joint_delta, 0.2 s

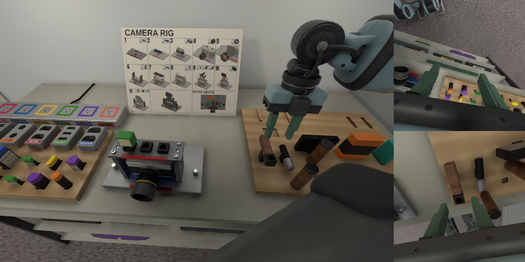R joints 134 79 -94 124 -72 98 78, 366 -354 148, -15 10 -98, -51 -86 -1, 42. L joints 155 62 -93 125 -60 103 -139, 367 271 270, 0 0 -100, 42 91 0, 70. Torso joints 361. Base. Head -27 47. Camera 201 -36 463, 61 -31 -73, -45 -89 0

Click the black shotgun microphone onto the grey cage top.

R468570491491471500418500 B500500500
